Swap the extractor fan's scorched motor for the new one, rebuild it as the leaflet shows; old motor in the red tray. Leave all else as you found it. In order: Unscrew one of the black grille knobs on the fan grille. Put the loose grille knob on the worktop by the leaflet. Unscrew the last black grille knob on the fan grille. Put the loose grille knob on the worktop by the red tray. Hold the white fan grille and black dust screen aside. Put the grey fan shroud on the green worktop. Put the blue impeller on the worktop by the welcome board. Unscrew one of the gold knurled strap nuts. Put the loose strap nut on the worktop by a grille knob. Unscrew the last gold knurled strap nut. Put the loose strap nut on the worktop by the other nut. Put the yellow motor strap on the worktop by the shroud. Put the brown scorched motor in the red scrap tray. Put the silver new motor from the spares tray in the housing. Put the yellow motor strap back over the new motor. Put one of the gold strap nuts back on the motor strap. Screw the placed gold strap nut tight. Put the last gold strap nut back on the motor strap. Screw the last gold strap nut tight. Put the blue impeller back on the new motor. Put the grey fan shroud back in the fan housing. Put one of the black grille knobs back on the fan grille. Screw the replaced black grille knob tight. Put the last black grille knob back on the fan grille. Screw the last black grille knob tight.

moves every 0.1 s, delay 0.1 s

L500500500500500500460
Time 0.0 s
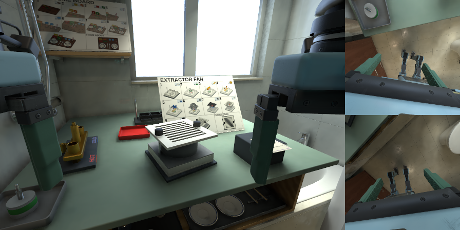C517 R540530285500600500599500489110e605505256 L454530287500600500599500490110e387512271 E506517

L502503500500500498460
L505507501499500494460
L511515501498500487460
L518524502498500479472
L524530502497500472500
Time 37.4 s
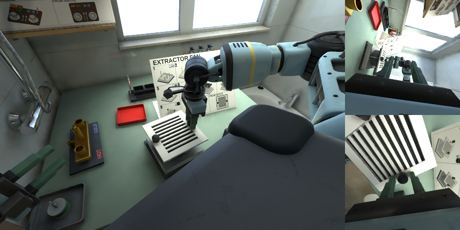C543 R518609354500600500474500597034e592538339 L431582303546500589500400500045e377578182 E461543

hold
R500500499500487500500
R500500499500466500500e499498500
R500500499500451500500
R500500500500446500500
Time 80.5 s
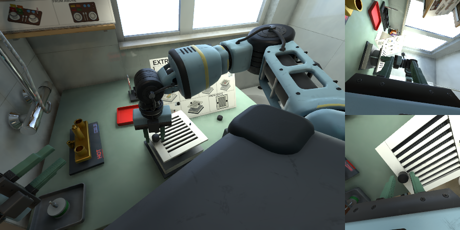C543 R485609335500600500600500507039e559537349 L431582303546500589500400500045e376578182 E461543

R500501500500554500500e500499500
R500500500500554500500
R500499499500554500500
R500500499500554500500e500498500
R500500500500554500500
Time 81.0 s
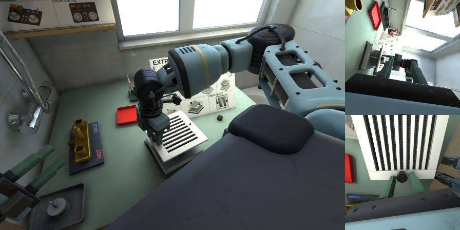C543 R485609335500600500559500420039e559537349 L431582303546500589500400500045e376578182 E461543

R500500500500554500500
R500500500500554500500e500499500
R500501500500554500500
R500500500500555499500
R500500500500554499500e500498500
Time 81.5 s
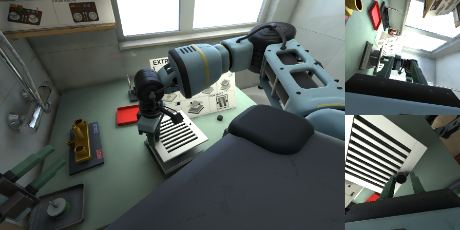C543 R485609335500600500464500407039e559536349 L432582303546500589500400500045e377578182 E461543

R500500500500554500500
R500500500500554500500
R500500500500554500500e500497500
R500500500500554500500
R500500500500554499500
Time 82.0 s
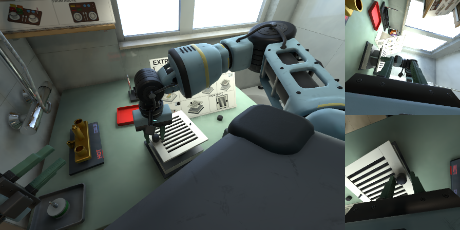C543 R485609335499600500402499481039e559536348 L432582303546500589500400500045e377578182 E461543

R500500500500554499500
R500500500500554500500e499497499
R500500500500550500500
R500500500500532500500
R500501500500512500500
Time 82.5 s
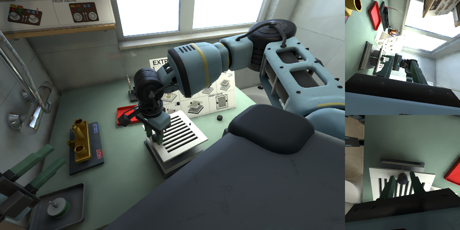C543 R485609335500600500427500569039e559535349 L431582303546500589500400500045e376577183 E461543

R500500500500502500500
R500500500500500500460
hold
hold
hold
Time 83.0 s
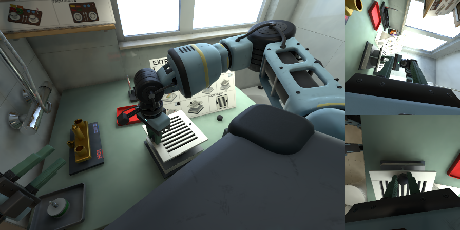C543 R485609335500600500431500572026e559535349 L431582303546500589500400500045e376577182 E461543

R500499500500498500500
R500498500500491500500
R500496500500482500500
R500496500500468500500
R500496500500455500500e500497500
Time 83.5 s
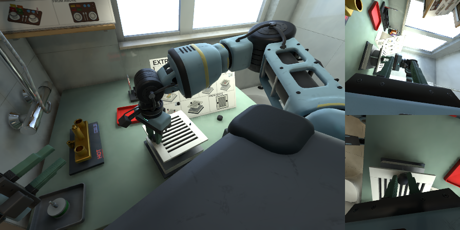C543 R485609335500600500418500557025e559536348 L431582303546500589500400500045e376578182 E461543

R500496501500449500500e500496500
R499496501500448500500e500498500 Le500500500
R498496501500448501500e500500499
R498496501500447501500e500499499
R497496501500448501500
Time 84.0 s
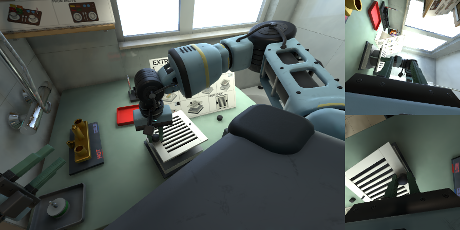C543 R486609335500600499406500467025e559536349 L431582303546500589500400500045e376578182 E461543

R496496501500448501500
R496496501500448501500
R495496500500448502500e499498500
R495496500500447502500e499497500
R495496499500448502500e499499500
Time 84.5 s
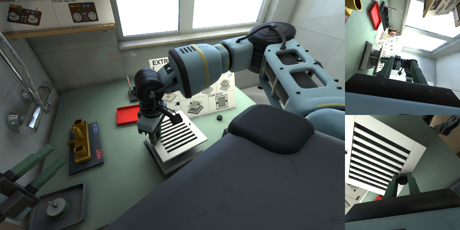C543 R486609335501600500473500404025e559536348 L431582303546500589500400500045e376577182 E461543

R494496498499448502500
R494496498499448502500
R494496497499447502500
R495496496499448501500e499498500
R495496496498448501500e498497499
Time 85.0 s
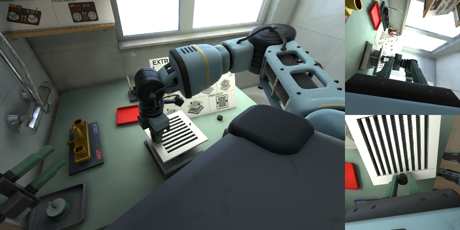C543 R486609336501600501565500424025e559537348 L431582303546500589500400500045e376578182 E461543

R495496495498448501500e499499500
R496496495498447501500e499500500
R496496495499447501500e499500500
R497496494499448500500e499500500
R498497494498448500500e499500500
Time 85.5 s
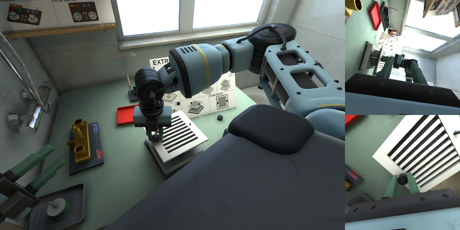C543 R486609336500600501599500510025e559537348 L431582303546500589500400500045e376578182 E461543

R498497495498448500500
R499498495499448500500
R500499496499447500500
R500500496499451500500e500499500
R500500497499469500500
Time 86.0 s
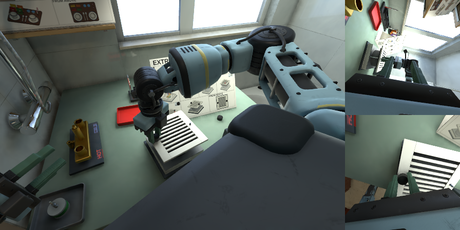C543 R485608336500600501548500588025e560538349 L431582303546500589500400500045e376578182 E461543

R501500497499489500500
hold
hold
R501494498
R499488499
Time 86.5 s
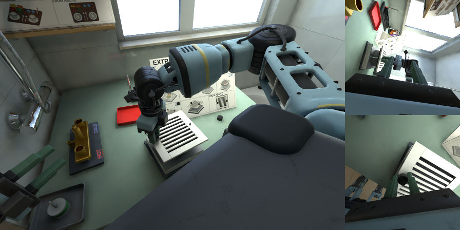C543 R485608336499600500531500595025e560538349 L431582303546500589500400500045e376578182 E461543

R492480504500505499500
R482478512500508499500
R469484521500510500500
R460495528500510500500
R456500530500510500500e459500498
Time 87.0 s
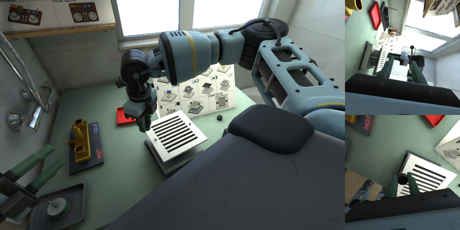C543 R475599342500600500542500591025e553534349 L431582303546500589500400500045e376578182 E461543

R456501530501510500500e457500496
R457504530501510501500e456504494
R459511529501511501500
R464522526501512501500
R472537520501512500500
